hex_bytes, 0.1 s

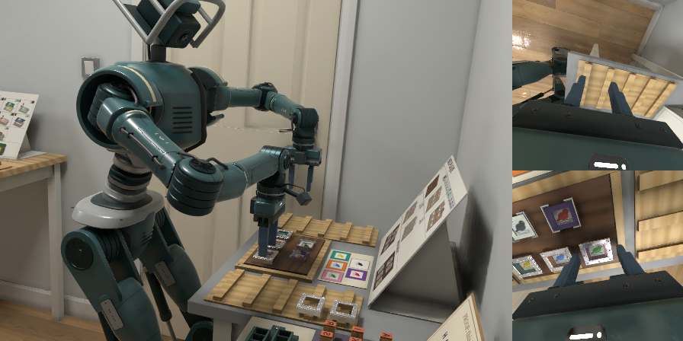R 54 434 1113, 0 100 0, -30 0 -95, 66. L 157 376 1475, 0 100 1, 96 0 -29, 43. Base. Camera 1282, 1 22 98, 100 -6 0

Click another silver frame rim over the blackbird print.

8728997D38008008006568008008008008008009B9800800800
